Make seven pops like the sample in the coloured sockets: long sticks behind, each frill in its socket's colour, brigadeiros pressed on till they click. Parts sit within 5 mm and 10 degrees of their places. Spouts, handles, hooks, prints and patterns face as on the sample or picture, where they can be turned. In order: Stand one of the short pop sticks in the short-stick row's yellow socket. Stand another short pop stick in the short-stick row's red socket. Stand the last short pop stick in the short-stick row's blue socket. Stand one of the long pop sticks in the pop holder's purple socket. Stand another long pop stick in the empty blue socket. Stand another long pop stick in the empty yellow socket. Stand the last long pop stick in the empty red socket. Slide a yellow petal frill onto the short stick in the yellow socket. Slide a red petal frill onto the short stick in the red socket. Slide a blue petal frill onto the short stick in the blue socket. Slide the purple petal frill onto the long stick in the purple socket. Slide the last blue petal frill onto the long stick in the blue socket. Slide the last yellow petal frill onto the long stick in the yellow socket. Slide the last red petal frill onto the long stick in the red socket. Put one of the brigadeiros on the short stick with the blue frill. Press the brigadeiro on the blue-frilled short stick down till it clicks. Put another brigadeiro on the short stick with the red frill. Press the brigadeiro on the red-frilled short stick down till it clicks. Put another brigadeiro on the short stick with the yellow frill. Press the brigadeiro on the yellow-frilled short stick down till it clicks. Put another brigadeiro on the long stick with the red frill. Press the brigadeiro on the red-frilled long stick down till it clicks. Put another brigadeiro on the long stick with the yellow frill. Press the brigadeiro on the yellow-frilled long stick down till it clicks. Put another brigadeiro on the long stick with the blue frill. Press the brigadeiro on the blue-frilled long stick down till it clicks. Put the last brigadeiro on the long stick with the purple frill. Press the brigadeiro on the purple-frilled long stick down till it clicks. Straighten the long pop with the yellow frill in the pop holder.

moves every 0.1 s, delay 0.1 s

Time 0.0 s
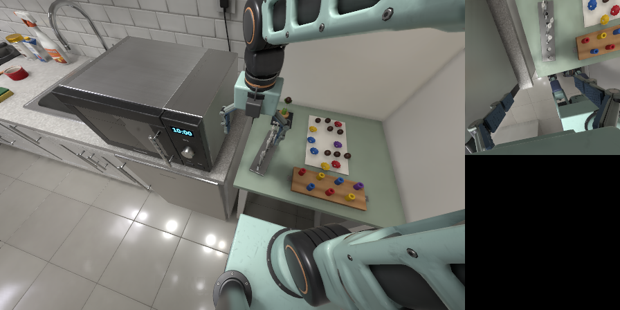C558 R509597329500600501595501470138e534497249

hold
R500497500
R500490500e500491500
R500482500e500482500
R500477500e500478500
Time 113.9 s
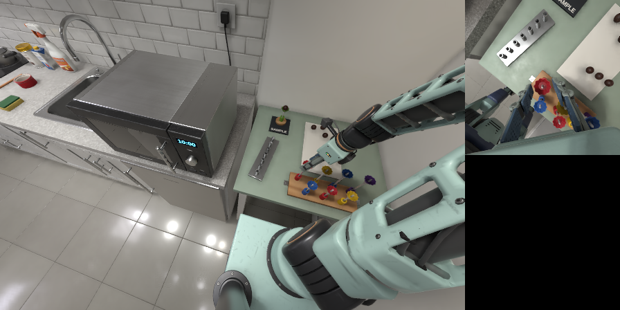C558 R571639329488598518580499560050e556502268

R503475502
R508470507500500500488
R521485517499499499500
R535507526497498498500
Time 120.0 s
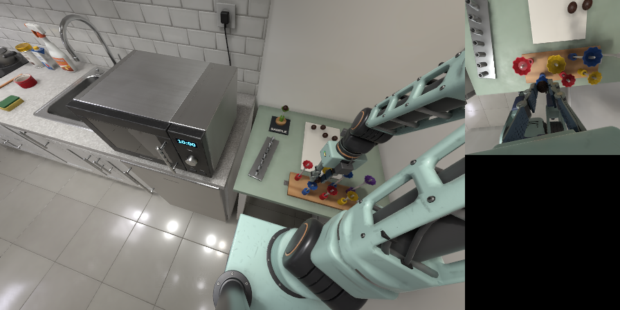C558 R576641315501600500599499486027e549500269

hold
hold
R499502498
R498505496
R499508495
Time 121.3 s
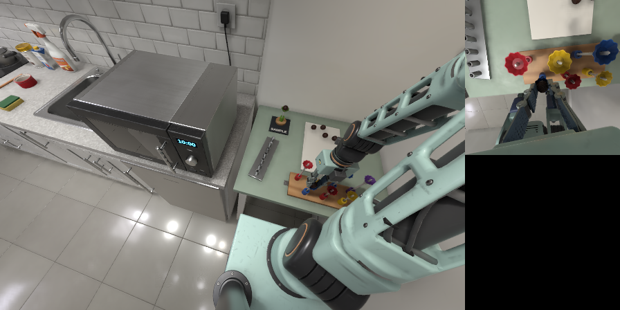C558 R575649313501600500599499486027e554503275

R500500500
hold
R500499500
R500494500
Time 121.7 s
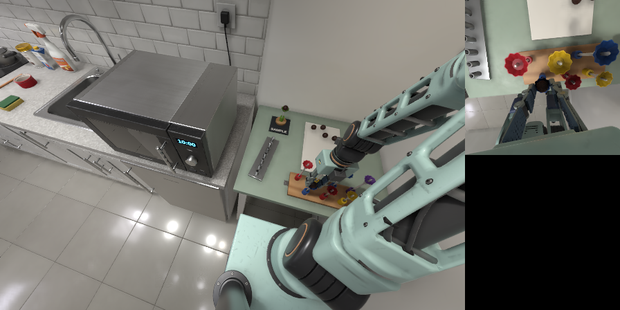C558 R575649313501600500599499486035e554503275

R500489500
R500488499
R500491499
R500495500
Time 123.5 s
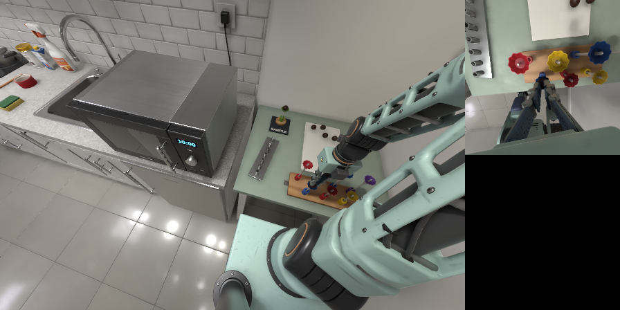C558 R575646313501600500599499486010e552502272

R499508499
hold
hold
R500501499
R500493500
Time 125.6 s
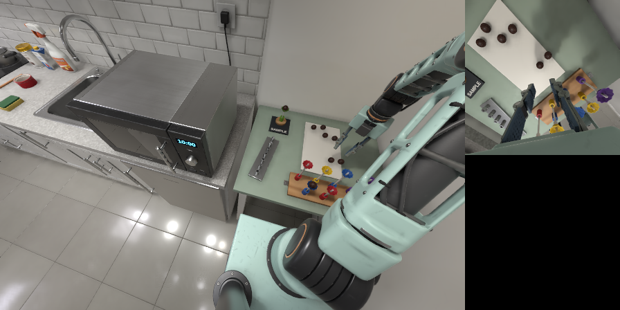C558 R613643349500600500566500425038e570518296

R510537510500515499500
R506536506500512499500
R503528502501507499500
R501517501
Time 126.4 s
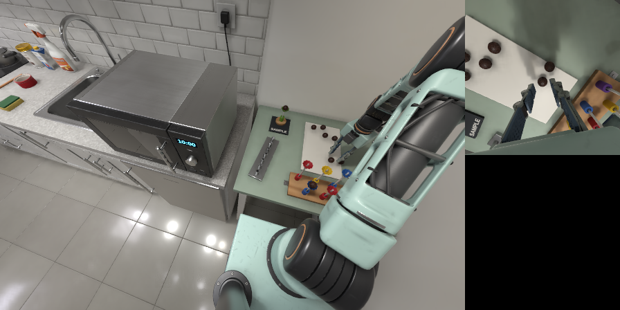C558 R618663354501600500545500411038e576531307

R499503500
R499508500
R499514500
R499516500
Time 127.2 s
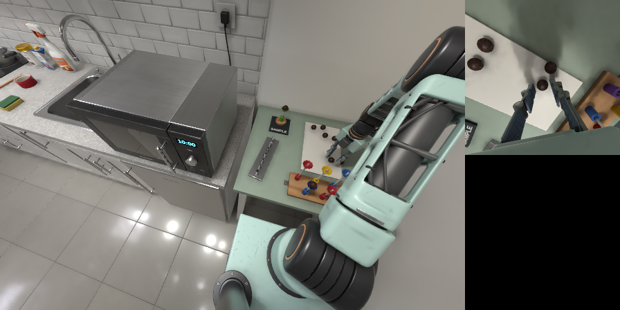C558 R618671354501600500545500411038e578536310

hold
R500501500
R500500500500500500487
hold
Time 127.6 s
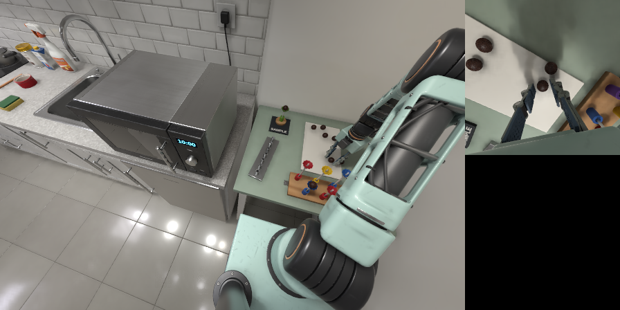C558 R618672354501600501545500411038e579536310

hold
hold
R500497500500500500497
R500492500
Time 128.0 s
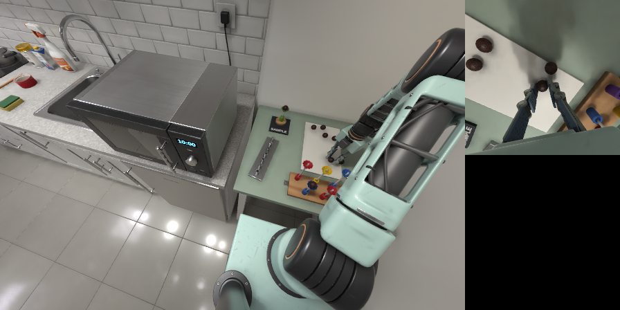C558 R618672354501600501545500411027e578536310

R500481499
R500469499
R500458500
R499452499499498500500e490476481
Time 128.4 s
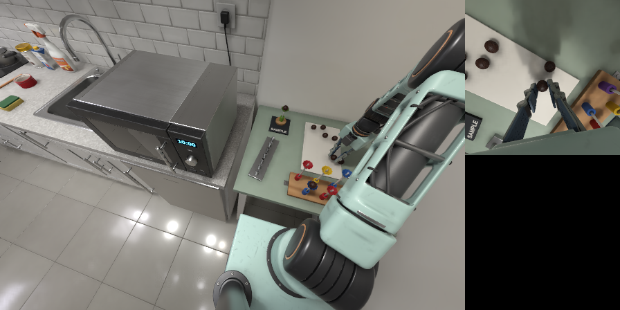C558 R618661354501600501545501411026e575528305

R499449497499495500500e490475478
R498449495500493501500e488476478
R495450492500491501500e486477477
R494451488500490500500e485477475
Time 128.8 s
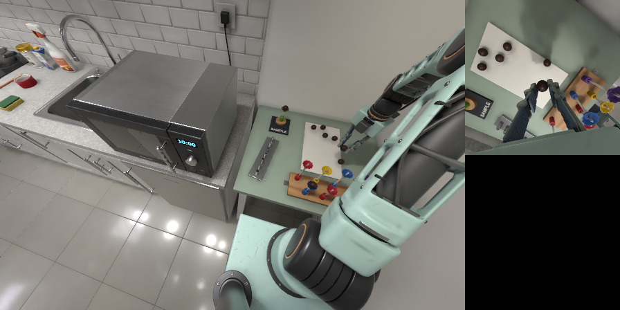C558 R617641352501600501551501414026e571520298

R491454483499489500500e484477472
R487458476499489500500e482477470
R484466469499489500500
R480476462500489501500
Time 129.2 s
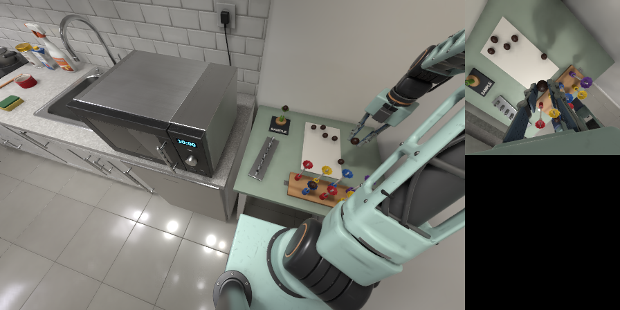C558 R613621345501600501564500423026e563509285

R478488457500489501500
R477498456499490501500
R477508457499490500500
R479517460499490500500
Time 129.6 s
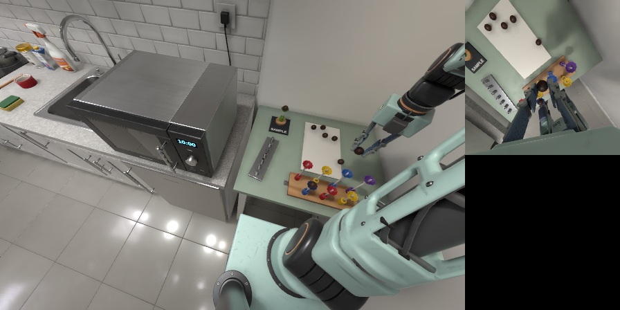C558 R602615325501600501577500436026e550500266

R482525466499490501500
R486533474499490501500
R490538482499492500500
R494539489499494500500
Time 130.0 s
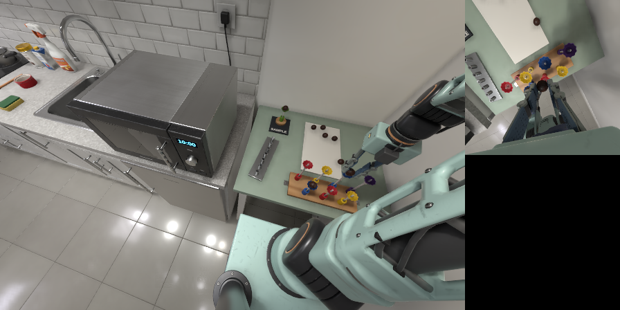C558 R595628311501600501586500449026e549500265

R497532494
R499522498500499500500
R499512499
R500504500
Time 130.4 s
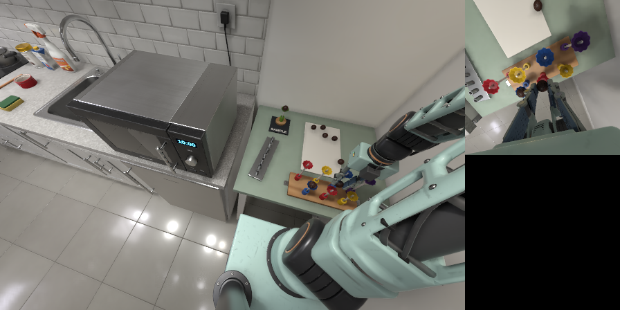C558 R594639309501600501588500452026e554501269

hold
hold
R500500500
R499501499
R499504497
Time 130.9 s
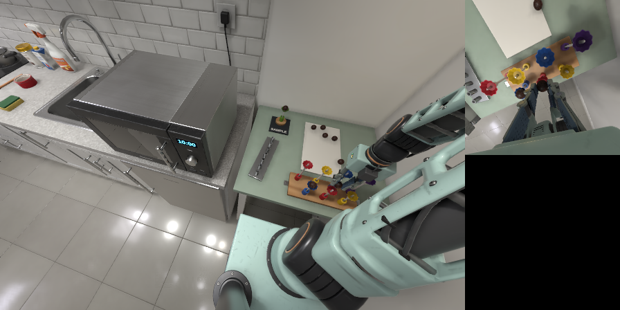C558 R594641309501600501588500452026e555502270

R499507495
R499509496
R499510497
R499512499
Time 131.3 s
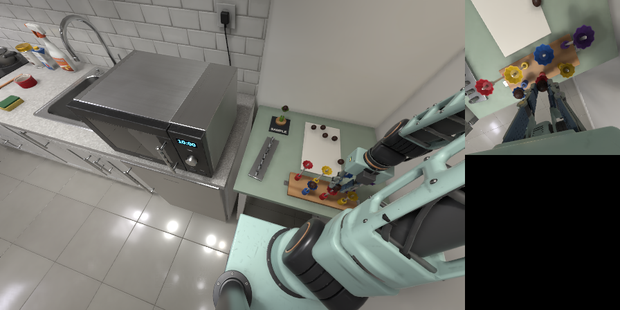C558 R593643307501600501588500452026e556502271

R500511500
R500509500
R500507500
R500504500
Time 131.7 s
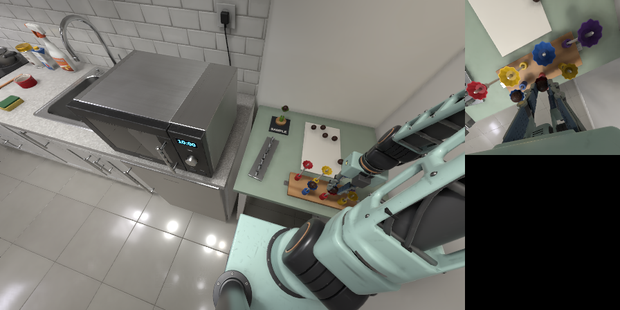C558 R593648307501600501588500452026e559504274

R500502500500499500509
hold
hold
hold
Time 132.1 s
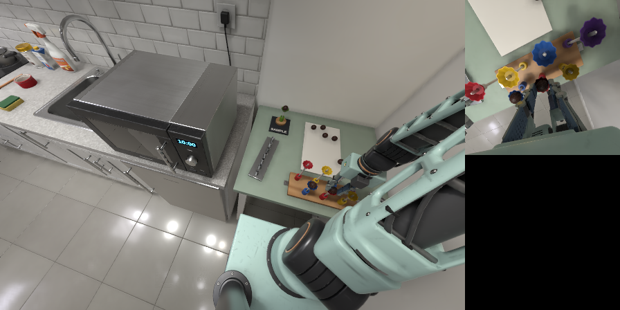C558 R593649307501600501588500453035e560504275

R500497500
R500492500
R500488500
R499488500
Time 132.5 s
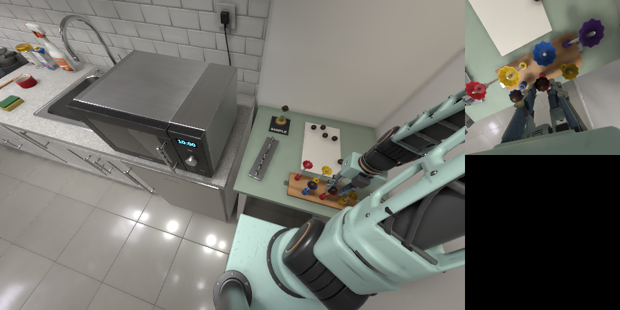C558 R593647307501600501588500453035e558503273

R500492501
hold
hold
R500500500500500500474
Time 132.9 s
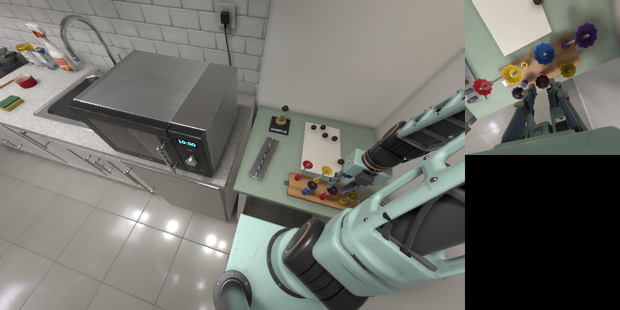C558 R593644307501600501588500453036e556502271

hold
hold
hold
hold
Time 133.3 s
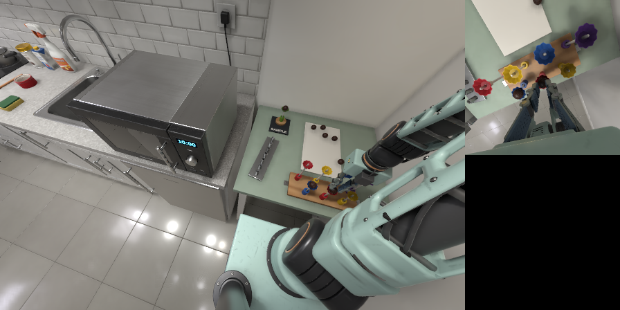C558 R593644307501600501588500453011e556502271

hold
hold
R500503500
R500506500
R500507500
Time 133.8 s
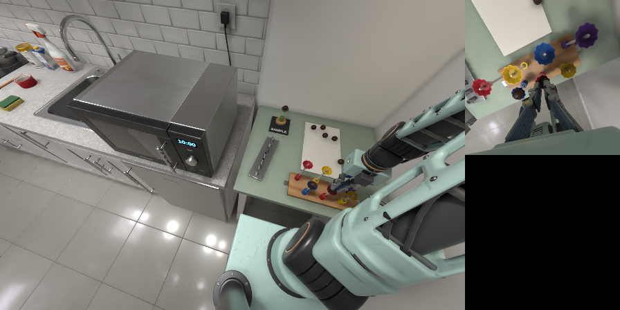C558 R593645307501600501588500453009e557503272

R499507499
R499508499
R499508499
R499507499
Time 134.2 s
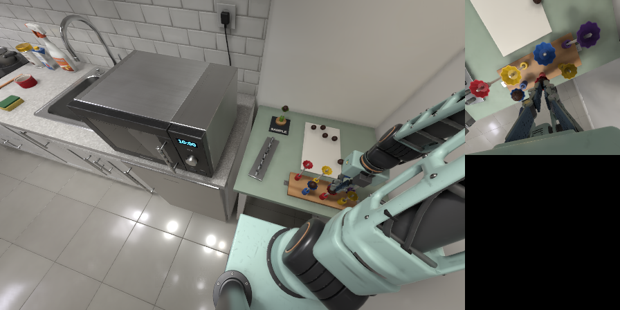C558 R594646307501600501588499453009e558503273

hold
hold
R499501499
R500494500
R504481505
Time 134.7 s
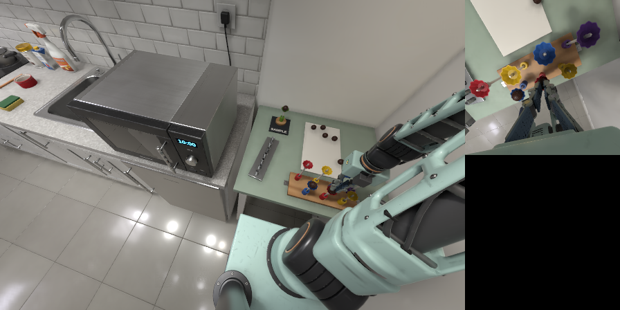C558 R593646307501600501588499453009e557503273

R508470511500500500529
R517472522
R526480532
R531489538
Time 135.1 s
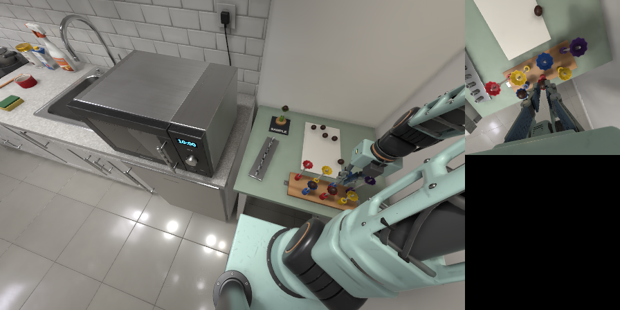C558 R597636312501600501588499453020e554501270

R532494540
R531498539
R531502539
R530508538
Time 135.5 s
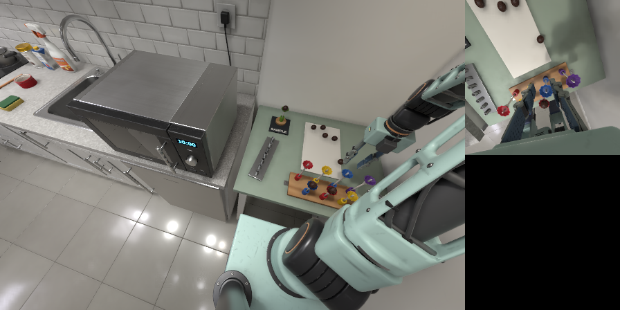C558 R611632329500600500588500453038e563507280

R529514536
R525523531
R521530526
R516536520
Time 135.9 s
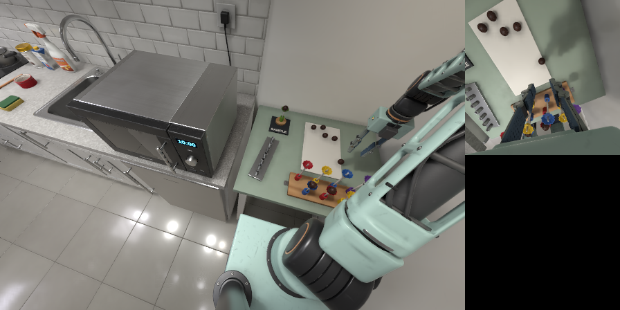C558 R623638344500600500588500453038e574518292

R511539514
R507539509
R504536505
R502527502
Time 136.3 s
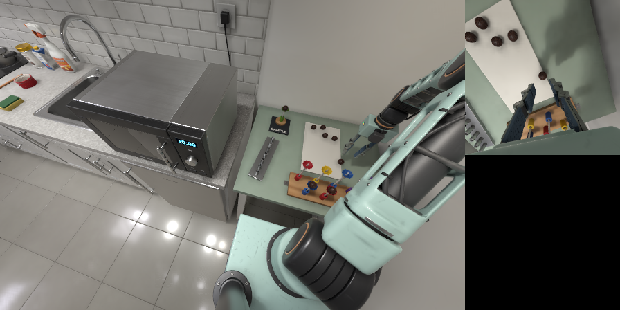C558 R629655351500600500588500453038e582530301

R501517500
R500507500
hold
hold
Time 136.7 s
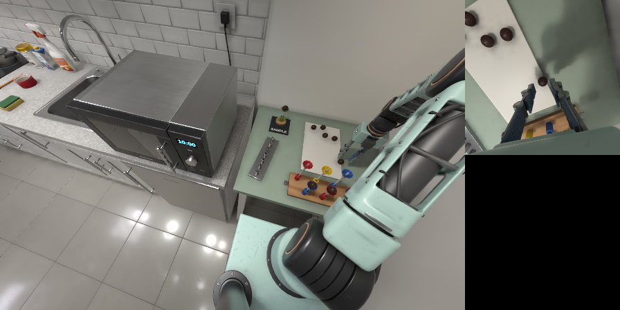C558 R629663352501600500588500453038e584535304

hold
R500504499
R500509499
R500514499
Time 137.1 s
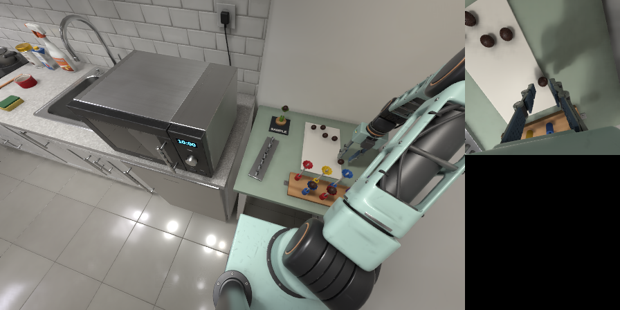C558 R629664351501600501588499453038e584535304

R500517500
R500515500
R501510500
R500506500
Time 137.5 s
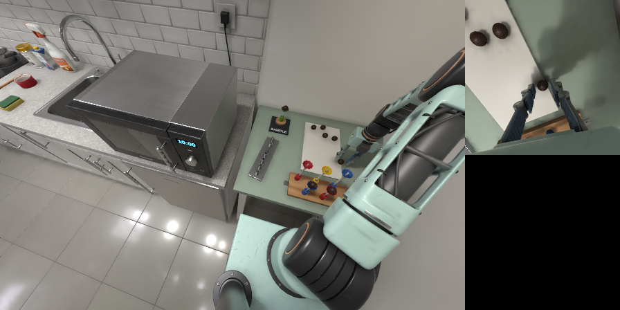C558 R630671351501600500588499453038e586539306

R500504500
hold
hold
R500500500500501500487
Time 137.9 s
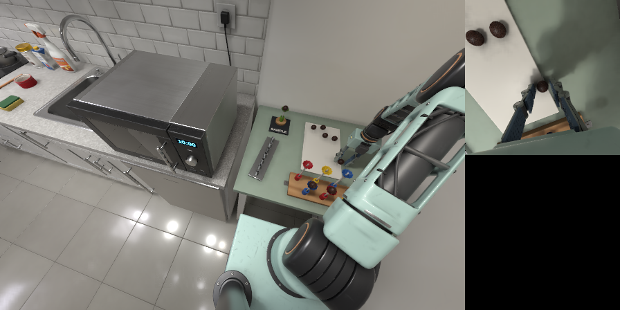C558 R629672351501600501588499453038e586540306

hold
hold
hold
R500499500
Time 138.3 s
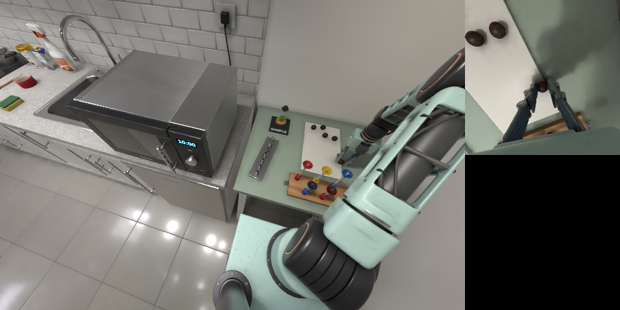C558 R629672351501600501588499452027e586540306

R500494500
R500486500500500500497
R500473500500500500497
R500462499500500501497
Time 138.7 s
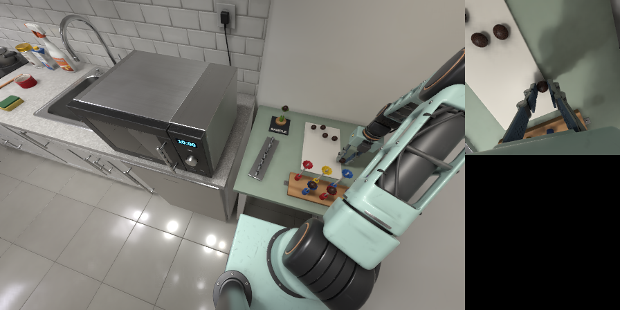C558 R629668351501600501588499452027e586538306

R500454498500500500497
R499450496
R496449492
R494451486
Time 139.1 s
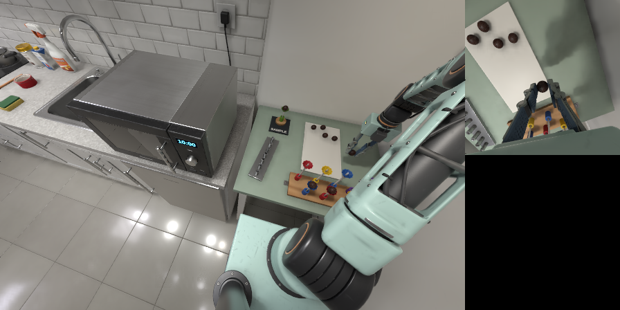C558 R629647350501600501588499452027e580527299

R492457476
R489464467
R486474459
R483485455
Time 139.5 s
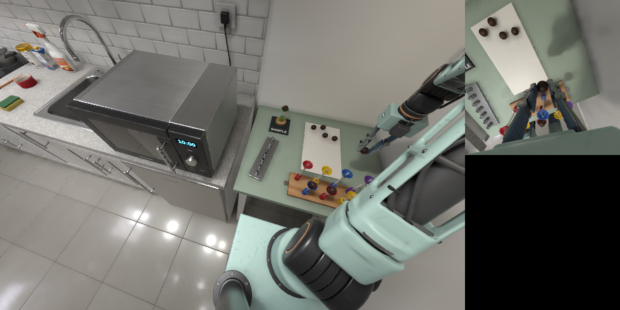C558 R625629338501600501588499452027e571514288

R483494453499499501500
R483501452
R483508454
R484514457
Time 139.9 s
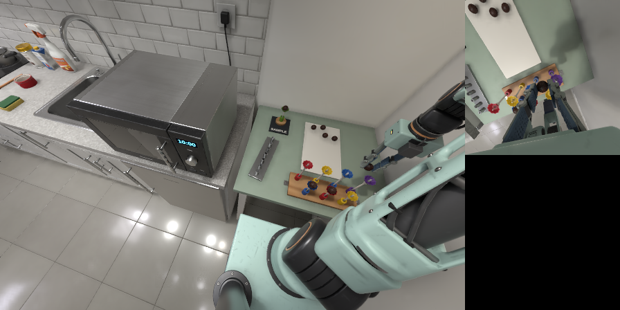C558 R617628318501600501588500453027e563505275

R488521465
R491526475
R495523486
R498516495
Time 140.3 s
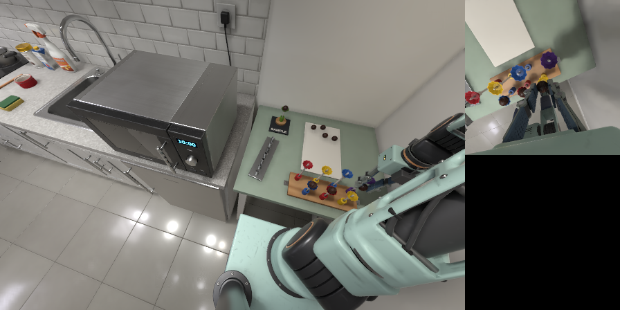C558 R612637304501600501588500453027e561503270

R500508499
hold
R500500500
hold
hold
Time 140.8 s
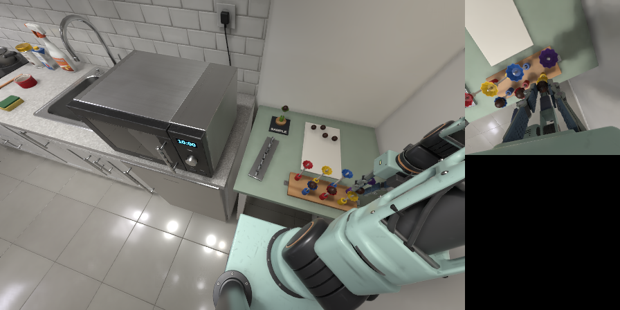C558 R612640303501600500588500453027e563504271

R499502499
R499506497
R499509496
R499510496
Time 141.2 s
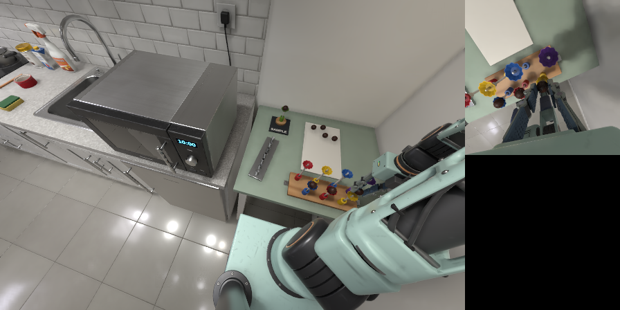C558 R611642302501600500588500453027e564505272

R499511498
R499512500
R500510500
R500508500
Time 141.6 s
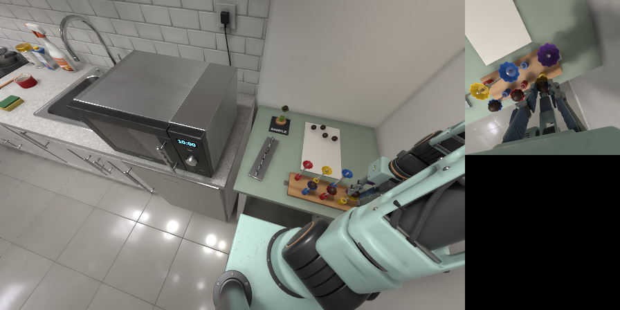C558 R611647301501600500588500453027e566506273

R500505500
R500503500500500500508
hold
hold
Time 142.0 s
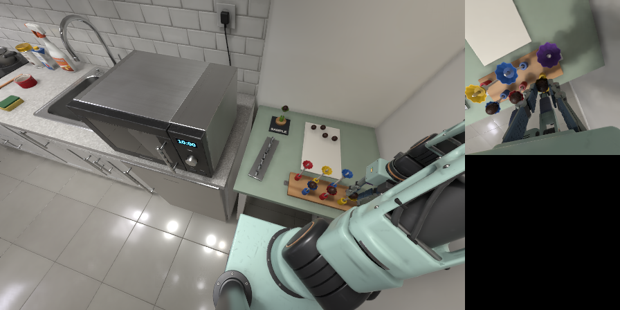C558 R611649301500600500588500453032e568507274

hold
R500499500
R500494500
R500489500
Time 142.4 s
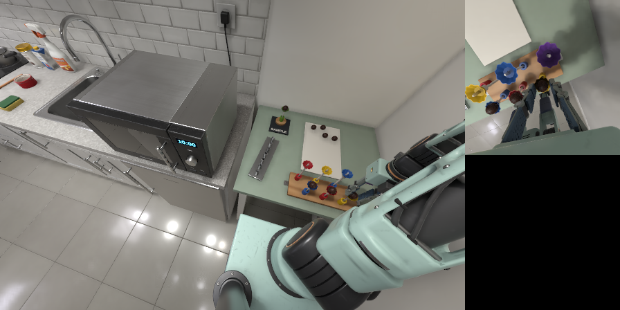C558 R611649301500600500588500453035e568507274

R500488500
R500490500
hold
R500499500
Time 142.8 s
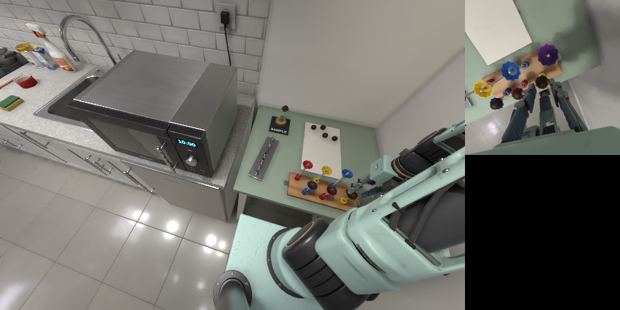C558 R611644301501600500588500453035e565505272

hold
R500500500500500500475
hold
hold
hold
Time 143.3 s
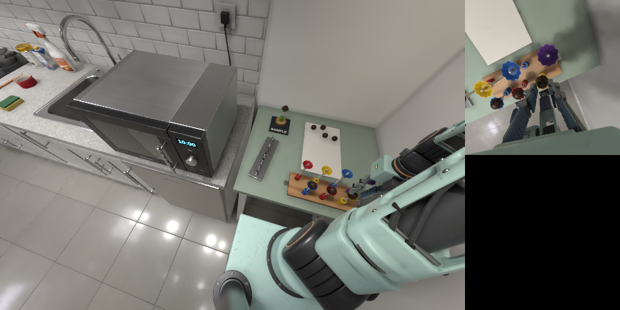C558 R611644301501600500588500453022e565505272

hold
hold
R500501500
R500504500
R500507500
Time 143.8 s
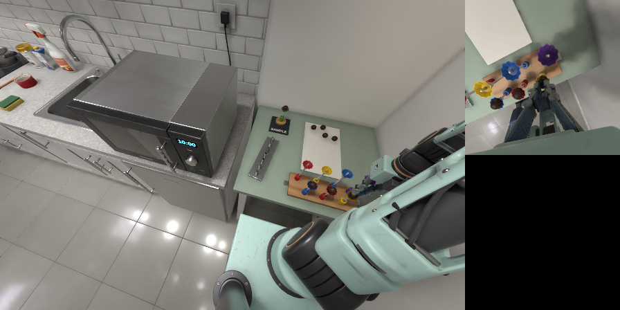C558 R611644301501600500588500453010e565505272

R499508499
R499506499
R499507499
hold
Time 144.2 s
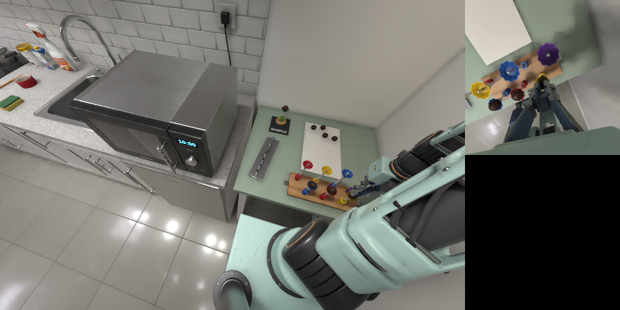C558 R611646301501600501588499453010e566506273

R500507500
hold
hold
R499500500
